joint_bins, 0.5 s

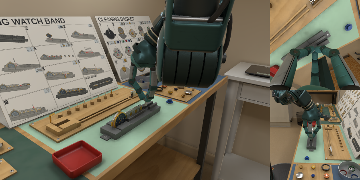R joints 81 15 95 41 -102 106, 211 -373 60, 0 0 -100, -100 -8 0, 3, tips 0 -11 153, 7 4 152, -10 5 153. Torso joints 779. Base. Camera 88 206 295, 25 -90 -35, -96 -28 3

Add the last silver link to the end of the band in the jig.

125 123 125 126 136 124 0 128 128 128 128 128 128 128 128 128 128 128 128 128
